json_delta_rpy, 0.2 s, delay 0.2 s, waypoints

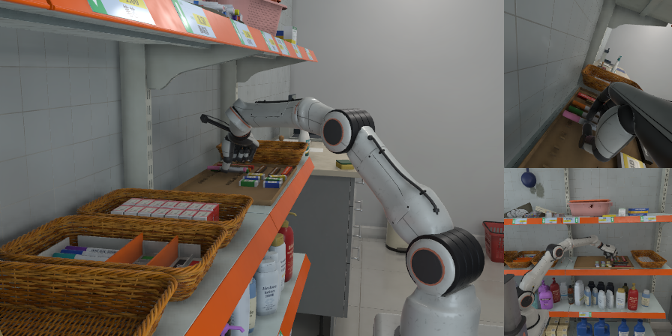R 689 -611 19, 30 -20 -93, 2 -98 21, 0, tips 25 52 155, 26 81 157, 9 63 92, -14 60 82, -31 59 74. Base. Camera 227 1009 357, 22 -96 -19, -97 -23 1

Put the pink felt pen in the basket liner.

{"arm": {"position": {"x": -1.4, "y": 78.2, "z": 27.5}, "rotation": {"roll": 0.2, "pitch": 0.3, "yaw": 0.0}, "thumb": {"thumb_x": -0.1, "thumb_y": 2.3, "thumb_z": -1.3}, "index": {"index_x": 0.0, "index_y": -2.0, "index_z": -1.0}, "middle": {"middle_x": 0.0, "middle_y": -0.9, "middle_z": 2.9}, "ring": {"ring_x": 0.0, "ring_y": -1.0, "ring_z": 1.9}, "little": {"little_x": 1.1, "little_y": -1.1, "little_z": 2.0}}}
